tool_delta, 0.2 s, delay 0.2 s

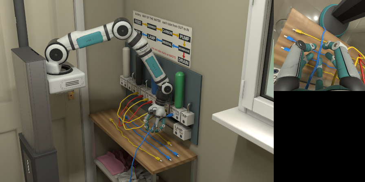R 78 1013 1909, -30 94 -15, -17 10 98, 38, tips 0 -27 146, 26 -9 147, 16 22 147, -16 22 147, -26 -8 146. Base. Camera 1956, 0 38 93, 100 1 0

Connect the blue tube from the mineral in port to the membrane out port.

R499500504500500500488t500508501i492503500m496495500r503496500l508502500
